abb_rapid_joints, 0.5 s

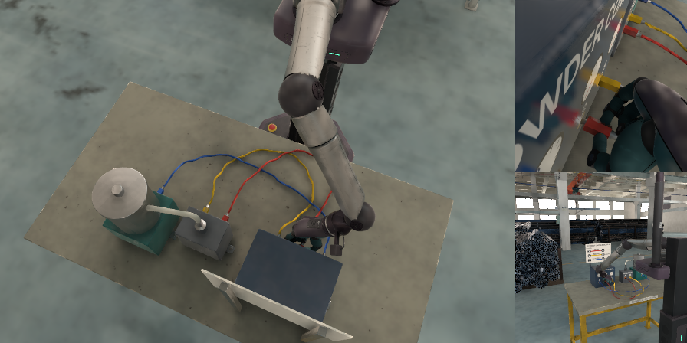R joints -13 94 40 59 83 -77 -4, 619 192 46, 39 1 -92, 2 -100 0, 3, tips 18 34 106, 18 59 107, 7 45 62, -10 43 56, -22 42 51. Torso joints 928. Base. Camera 904 217 1209, -37 -19 -91, -40 91 -3
MoveAbsJ [-12.6,93.6,40.4,58.5,82.5,-76.7,-3.9], vmax, fine, tool0;
g_MoveTo 2.7;
Set_thumb [17.7,34.5,105.6];
Set_index [18.3,59.0,106.8];
Set_middle [6.7,45.5,62.3];
Set_ring [-10.4,43.2,56.1];
Set_little [-22.5,42.3,50.9];
Set_torso [928.4];
Set_base [0.0,0.0,0.0];

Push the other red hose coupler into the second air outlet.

MoveAbsJ [-13.5,94.9,40.7,53.6,82.9,-76.3,-7.4], vmax, fine, tool0;
g_MoveTo 0.0;
Set_thumb [21.5,58.0,90.6];
Set_index [23.4,36.8,92.3];
Set_middle [6.7,45.4,62.4];
Set_ring [-10.5,43.2,56.0];
Set_little [-21.4,41.8,50.5];
Set_base [-0.1,0.0,0.0];
